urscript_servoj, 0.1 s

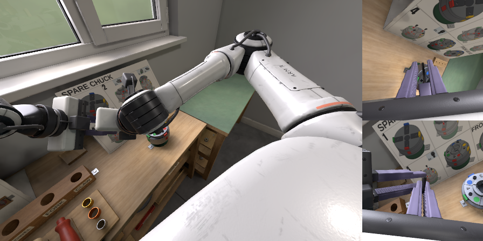R joints 100 30 -97 130 -134 77 127, 483 -19 193, 71 25 -66, -13 -87 -47, 5. L joints 62 28 -53 108 -117 81 120, 517 0 167, 37 -51 -78, 68 -42 60, 23. Torso joints 308. Base. Camera 137 -46 499, 58 -39 -71, -56 -83 0
servoj([1.7420, 0.5297, -1.6941, 2.2664, -2.3447, 1.3516, 2.2189]) # right
rq_move(246) # right
servoj([1.0869, 0.4833, -0.9214, 1.8925, -2.0422, 1.4062, 2.0977]) # left
rq_move(210) # left
set_torso([0.308])
set_base([0.000, 0.000, 0.0000])

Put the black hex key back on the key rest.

rq_move(255) # right
rq_move(255) # left
set_base([0.000, 0.000, 0.0001])
